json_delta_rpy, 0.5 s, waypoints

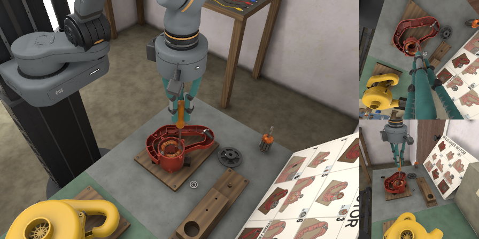R 542 85 205, 0 2 -100, 26 96 2, 18. Camera 825 -267 670, -43 53 -73, 77 64 2

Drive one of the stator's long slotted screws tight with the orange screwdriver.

{"arm": {"position": {"x": 1.4, "y": 0.6, "z": 3.1}, "rotation": {"roll": 0.3, "pitch": 0.2, "yaw": 10.6}, "grip": 0.08}}
